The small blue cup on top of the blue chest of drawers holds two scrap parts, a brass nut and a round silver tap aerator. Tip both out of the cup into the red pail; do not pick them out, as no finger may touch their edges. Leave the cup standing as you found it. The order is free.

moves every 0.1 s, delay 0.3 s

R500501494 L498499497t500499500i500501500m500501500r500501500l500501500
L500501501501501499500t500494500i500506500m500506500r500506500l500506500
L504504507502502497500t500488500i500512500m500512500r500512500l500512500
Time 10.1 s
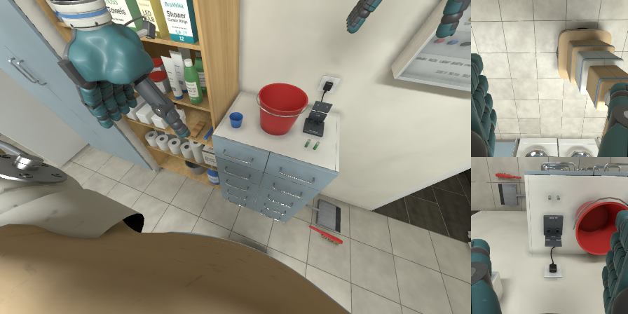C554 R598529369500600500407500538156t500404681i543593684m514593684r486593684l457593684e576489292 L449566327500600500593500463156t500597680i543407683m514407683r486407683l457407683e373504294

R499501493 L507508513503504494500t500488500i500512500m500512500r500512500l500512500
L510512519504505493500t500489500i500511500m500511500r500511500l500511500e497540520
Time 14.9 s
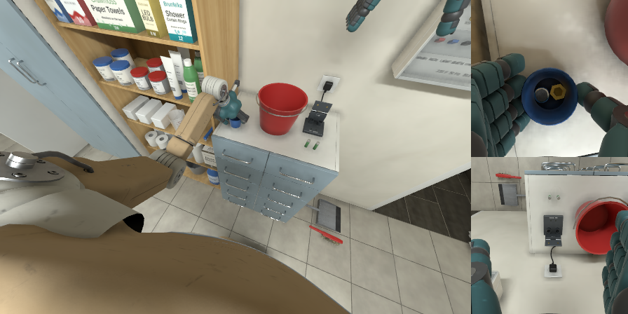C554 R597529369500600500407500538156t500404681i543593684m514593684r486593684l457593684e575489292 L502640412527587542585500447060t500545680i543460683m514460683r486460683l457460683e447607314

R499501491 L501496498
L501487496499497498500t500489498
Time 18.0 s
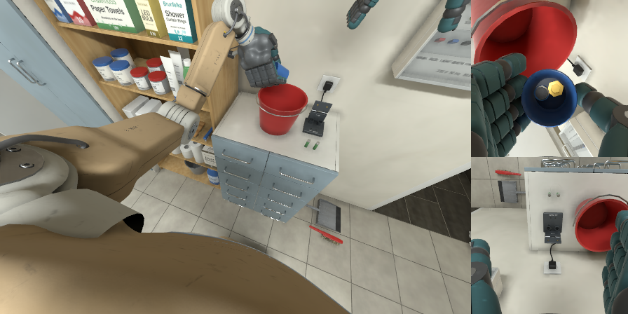C554 R597527369501600502407500537156t500404681i543593684m514593684r486593684l457593684e574487290 L540581410563573526524450583056t500543679i543461683m514461683r486461683l457461683e460580336

hold
hold
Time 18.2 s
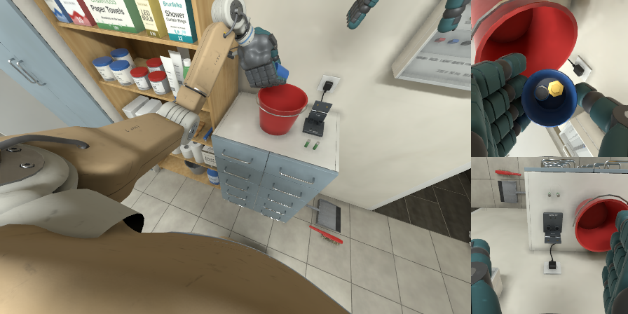C554 R597527369501600502407500537156t500404681i543593684m514593684r486593684l457593684e574487291 L540582410563573526524450583056t500543679i543461683m514461683r486461683l457461683e460580336

L504497499496497496500
L509496500491493493500
L514495501487491489500
L517493500484489486500
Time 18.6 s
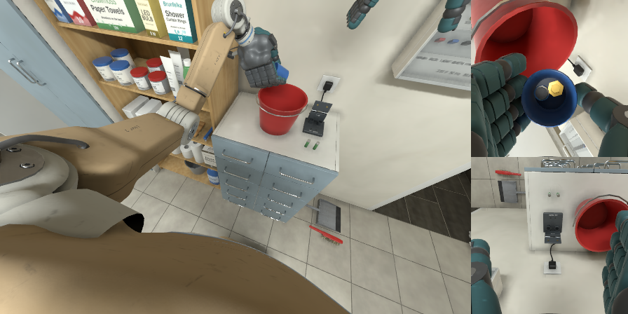C554 R597527369501600502407500537156t500404681i543593684m514593684r486593684l457593684e574487291 L540582410563573526524450583056t500543679i543461683m514461683r486461683l457461683e460580336

L517493500483489485500
R499507487 L516493500483490483500t500490499
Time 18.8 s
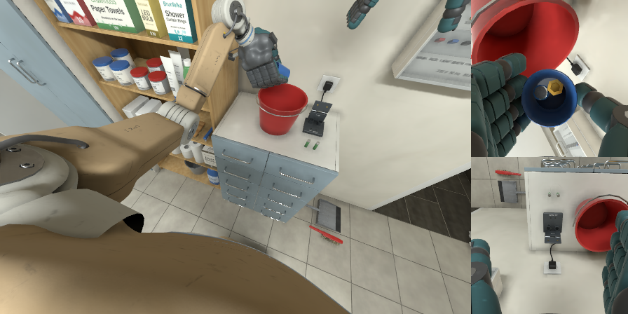C554 R597527369501600502407500537156t500404681i543593684m514593684r486593684l457593684e574487291 L542581410566571525517454587056t500543679i543461683m514461683r486461683l457461683e460579336

L514493499483491482500
L513493499484493481500
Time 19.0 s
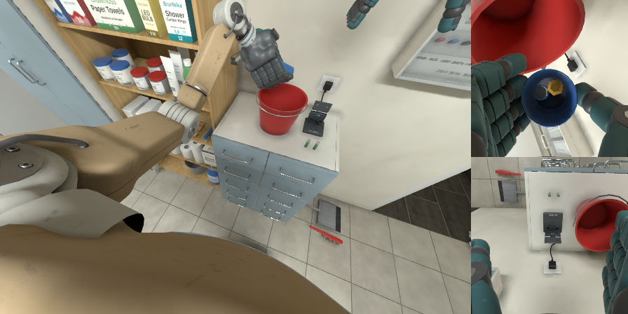C554 R597527369501600502407500537156t500404681i543593684m514593684r486593684l457593684e574487291 L546581411571567522505464593056t500543679i543461683m514461683r486461683l457461683e460579336

L512493499487495479500
L511495500489496477500
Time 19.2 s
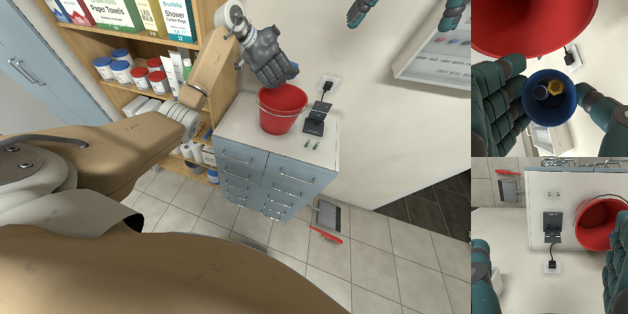C554 R597526369501600503407500537156t500404681i543593684m514593684r486593684l457593684e573487290 L550579411577561519494477597056t500543679i543461683m514461683r486461683l457461683e460579336

L508494500492497475500
L506493499495497474500
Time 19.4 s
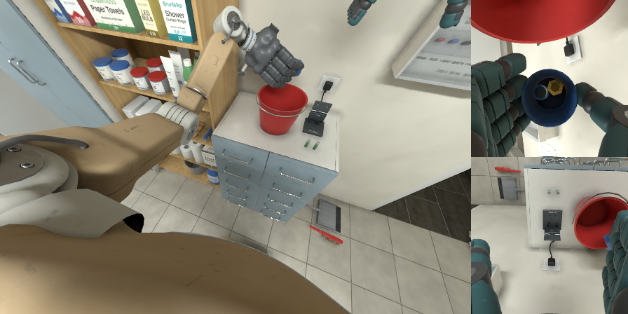C554 R597525370502600503407500537156t500404681i543593684m514593684r486593684l457593684e573486290 L553578411584552517486491599056t500543680i543461683m514461683r486461683l457461683e460580336

R500513485496501502500 L503493499497497477500
L501494499499497481500
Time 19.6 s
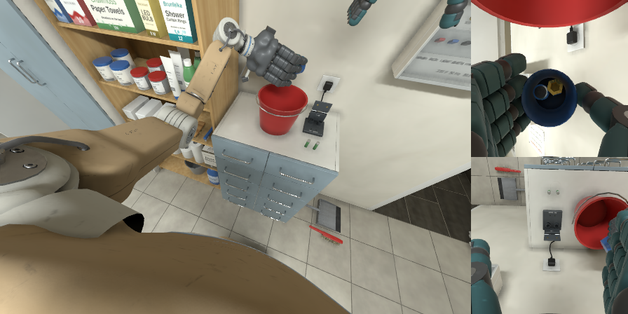C554 R597526370501600503407500537156t500404681i543593684m514593684r486593684l457593684e573486290 L555577411591539516482502598056t500543680i543461683m514461683r486461683l457461683e458583334

L501495499500497485500
L501496498500498488500
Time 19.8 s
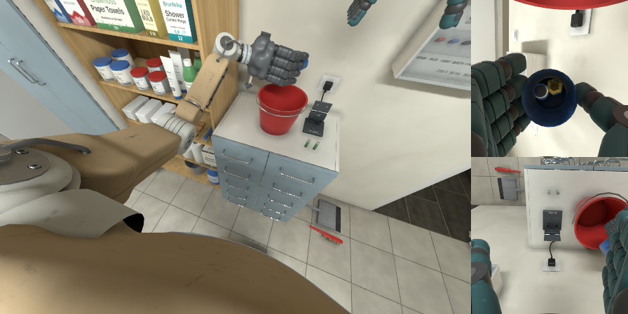C554 R597526370501600503407500537156t500404681i543593684m514593684r486593684l457593684e573486290 L557575412596521516481511598056t500543680i543461683m514461683r486461683l457461683e456588331

L501496497500499492500
L501497497500499495500
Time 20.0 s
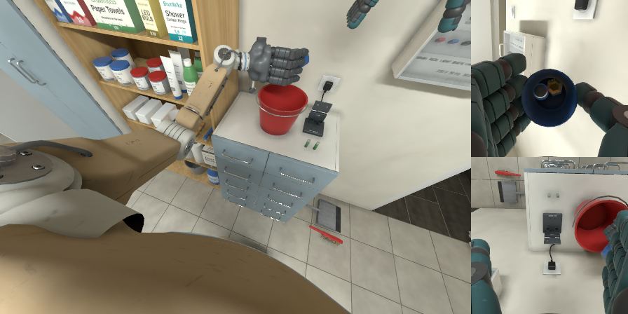C554 R597527369500600501407500537156t500404681i543593684m514593684r486593684l457593684e574487291 L557574412598508518481515597056t500543680i543461683m514461683r486461683l457461683e456591329

R500507489
L500498498
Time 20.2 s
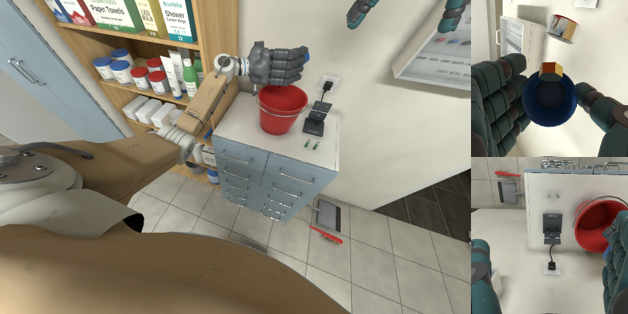C554 R597527369500600501407500537156t500404681i543593684m514593684r486593684l457593684e574487291 L557573412598499520481517597056t500543680i543461683m514461683r486461683l457461683e456593327

hold
hold
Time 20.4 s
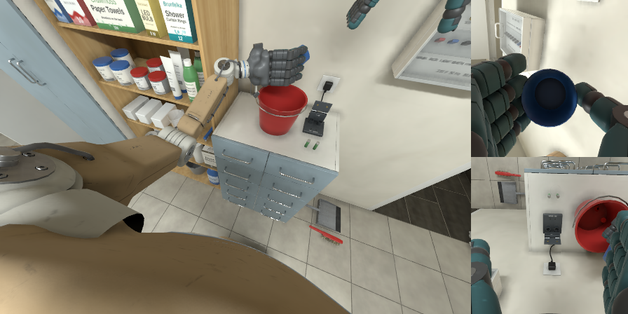C554 R597527369500600501407500537156t500404681i543593684m514593684r486593684l457593684e574487291 L557573412598495520481518596056t500543680i543461683m514461683r486461683l457461683e456594326

hold
hold
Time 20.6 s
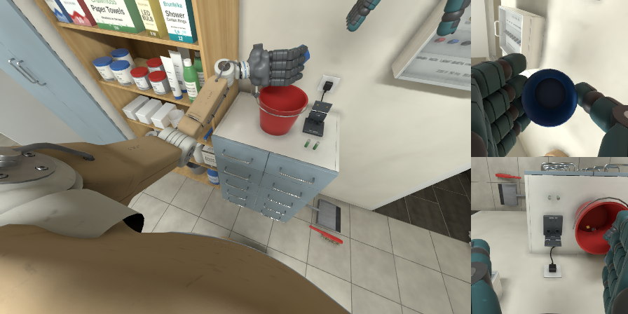C554 R597529368500600500407500538156t500404681i543593684m514593684r486593684l457593684e574488291 L557573412598494521481518596056t500543680i543461683m514461683r486461683l457461683e456594326

L500498496
L501498496
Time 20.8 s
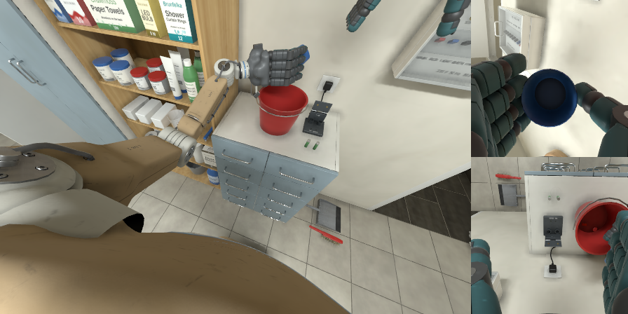C554 R597529368500600499407500538156t500404681i543593684m514593684r486593684l457593684e574488291 L557573412598494521481518596056t500543680i543461683m514461683r486461683l457461683e456594326

hold
hold
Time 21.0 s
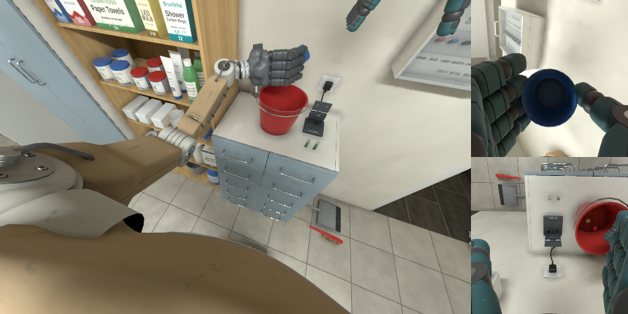C554 R597529368500600500407500538156t500404681i543593684m514593684r486593684l457593684e574488291 L557573412598494521481518596056t500543680i543461683m514461683r486461683l457461683e456594326

hold
L500498498501501504500
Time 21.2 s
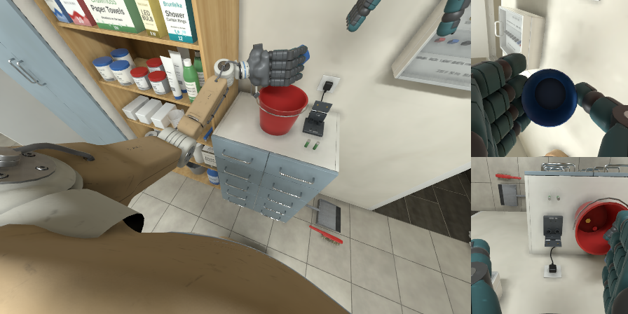C554 R597529368500600499407500538156t500404681i543593684m514593684r486593684l457593684e574488291 L557573412598494521481518596056t500543680i543461683m514461683r486461683l457461683e456595326

L500499498501502510500
L500500497502503516500
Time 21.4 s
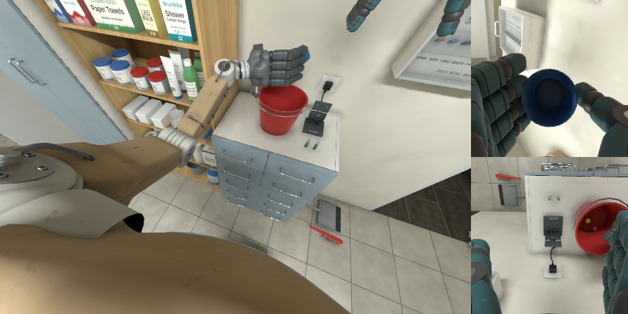C554 R597529368500600499407500538156t500404681i543593684m514593684r486593684l457593684e574488291 L558573412598494521481518596056t500543680i543461683m514461683r486461683l457461683e456595326

L499502496503503521500
L497504496504503525500
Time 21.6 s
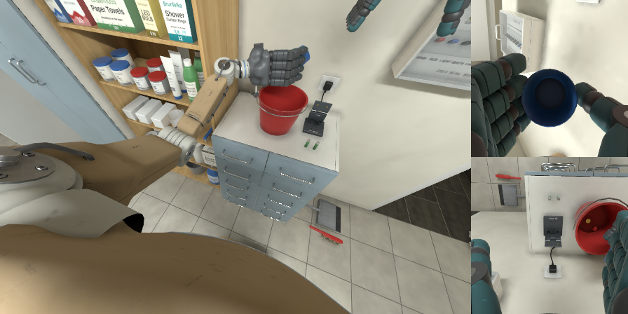C554 R597529368500600499407500538156t500404681i543593684m514593684r486593684l457593684e574488291 L557574412598498520481517597056t500543680i543461683m514461683r486461683l457461683e456594326

L495504496505503528500
L491503496509503528500
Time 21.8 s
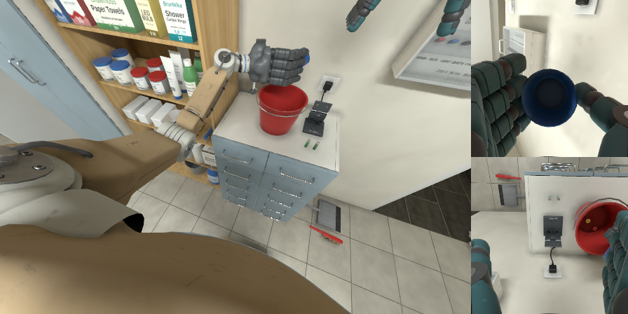C554 R597529368500600499407500538156t500404681i543593684m514593684r486593684l457593684e574488291 L557575412598511517481512597056t500543680i543461683m514461683r486461683l457461683e456591328

L488503496512504526500
L486503496515506523500
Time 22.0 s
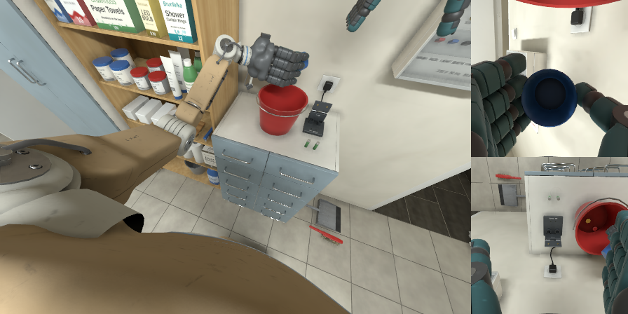C554 R597529368500600499407500538156t500404681i543593684m514593684r486593684l457593684e574488291 L556577411593534516482503598056t500543680i543461683m514461683r486461683l457461683e457585333

L485502496518508521500
L484503496519510519500
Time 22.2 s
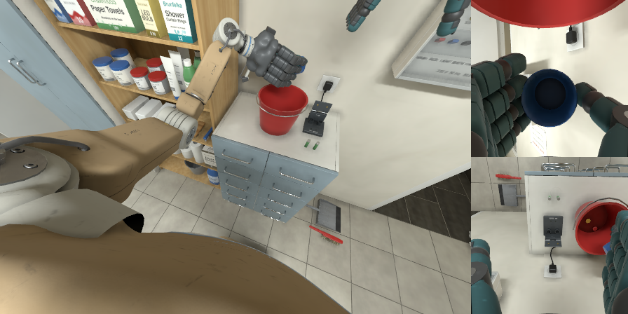C554 R597529368500600499407500538156t500404681i543593684m514593684r486593684l457593684e574488291 L554578411587546517484494599056t500543680i543461683m514461683r486461683l457461683e458583334

L484503496520511518500
L482503495520513517500
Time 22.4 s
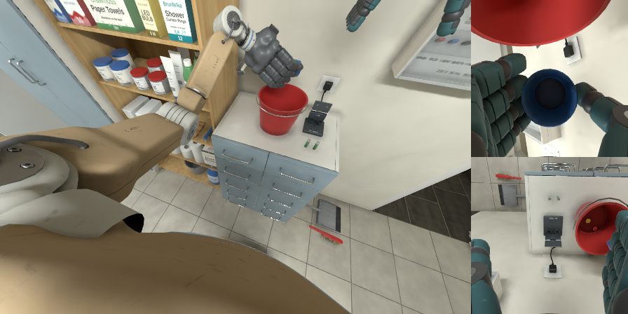C554 R597529368500600499407500538156t500404681i543593684m514593684r486593684l457593684e574488291 L550579411579558519491480598056t500543680i543461683m514461683r486461683l457461683e459580336

L480503495519514517500
L477503495518515516500
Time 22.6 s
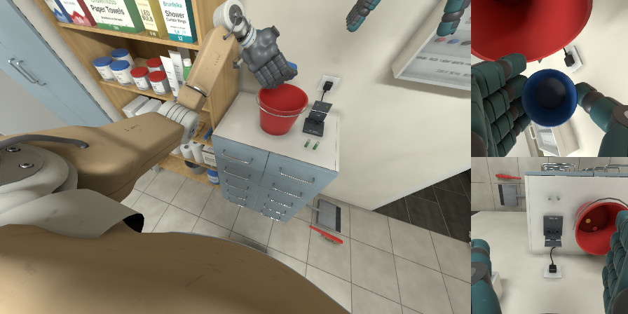C554 R597529368500600499407500538156t500404681i543593684m514593684r486593684l457593684e574488291 L546580411572565522503465594056t500543680i543461683m514461683r486461683l457461683e460579336

L475503494517516516500
L474504494516516516500
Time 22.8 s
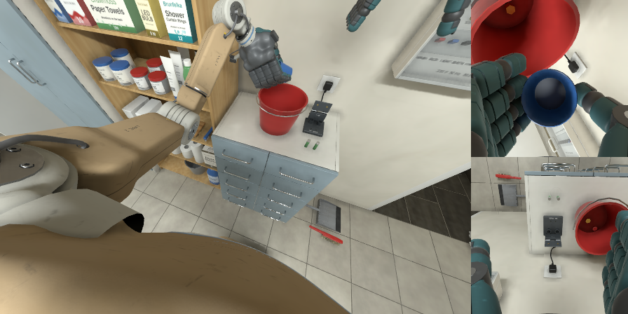C554 R597529368500600499407500538156t500404681i543593684m514593684r486593684l457593684e574488291 L542581410566571525517453586056t500543680i543461683m514461683r486461683l457461683e460580336

L473504494516517516500
R499502491 L473506494516518516500
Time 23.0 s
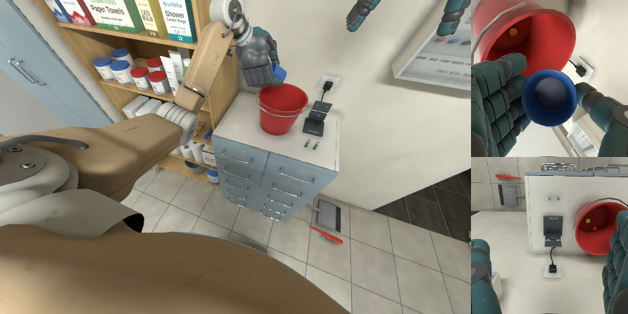C554 R597529368500600499407500538156t500404681i543593684m514593684r486593684l457593684e574488291 L535582409559576528537443573056t500543680i543461683m514461683r486461683l457461683e458581335

L473507494515519516500
L474509494514519516500
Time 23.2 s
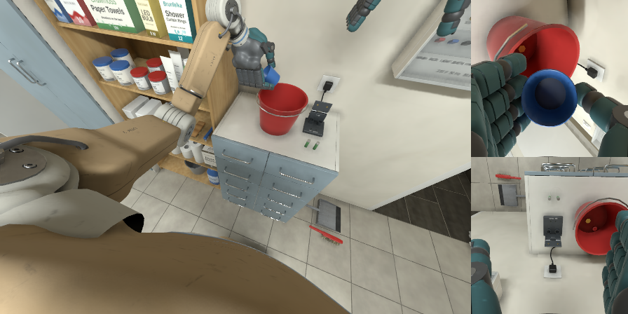C554 R597529368500600499407500538156t500404681i543593684m514593684r486593684l457593684e574488291 L529584408554579531553440560056t500543680i543461683m514461683r486461683l457461683e456582335

L474513493513519516500
L476518494512520516500
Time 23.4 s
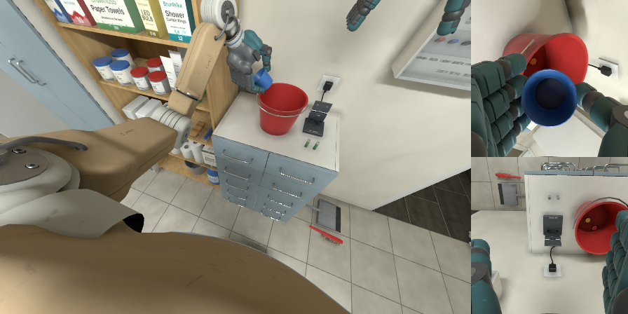C554 R597528368500600500407500537156t500404681i543593684m514593684r486593684l457593684e574488291 L525585407550580532564441549056t500543680i543461683m514461683r486461683l457461683e454583335

L478522494511521516500
L480528496511522515500
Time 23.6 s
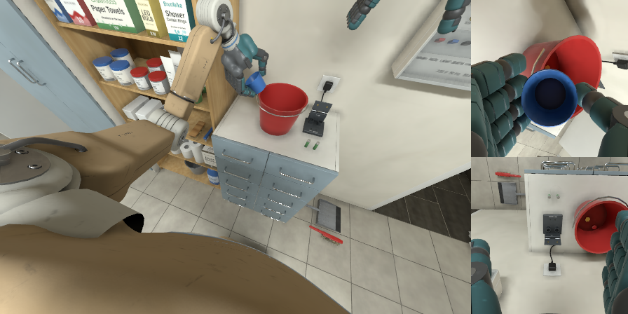C554 R597528368500600501407500537156t500404681i543593684m514593684r486593684l457593684e574487291 L517588406544583535580446528056t500543680i543461683m514461683r486461683l457461683e450586333

L482534498511522515500
L485541501511521514500
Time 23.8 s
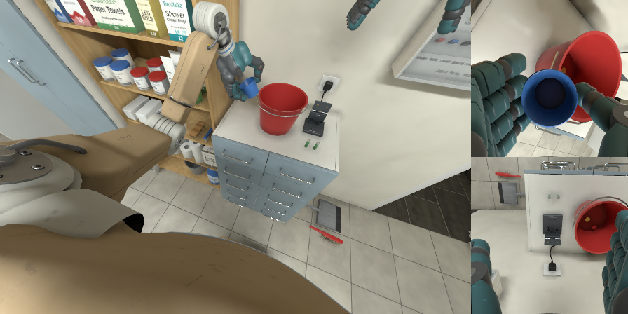C554 R597528368500600500407500537156t500404681i543593684m514593684r486593684l457593684e574487291 L513592406540585535587453515056t500543680i543461683m514461683r486461683l457461683e449587332

L489547503510520513500
L492552506510519513500
